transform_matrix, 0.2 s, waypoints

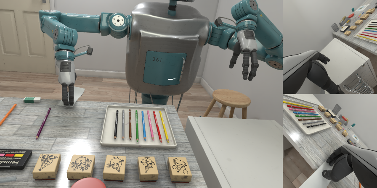R 504 -389 17, -11 -1 -99, 99 13 -11, 25, tips 15 27 124, 21 67 125, 5 66 125. L 510 200 167, 0 0 -100, -100 0 0, 96, tips 15 12 123, 21 -106 124, 4 -106 125. Camera 1203 -201 380, -90 9 -42, 5 99 9
right matrix: -0.127 0.986 -0.105 0.504 0.992 0.126 -0.011 -0.389 0.002 -0.106 -0.994 0.017; gripper: 0.025; thumb: 0.015 0.027 0.124; index: 0.021 0.067 0.125; middle: 0.005 0.066 0.125
left matrix: 0.000 -1.000 0.000 0.510 -1.000 0.000 0.000 0.200 0.000 0.000 -1.000 0.167; gripper: 0.096; thumb: 0.015 0.012 0.123; index: 0.021 -0.106 0.124; middle: 0.004 -0.106 0.125

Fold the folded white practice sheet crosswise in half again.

right matrix: -0.119 0.986 -0.117 0.494 0.993 0.118 -0.012 -0.390 0.002 -0.117 -0.993 0.014; index: 0.021 0.067 0.126; middle: 0.005 0.067 0.125
left matrix: 0.000 -1.000 0.000 0.510 -1.000 0.000 0.000 0.200 0.000 0.000 -1.000 0.166
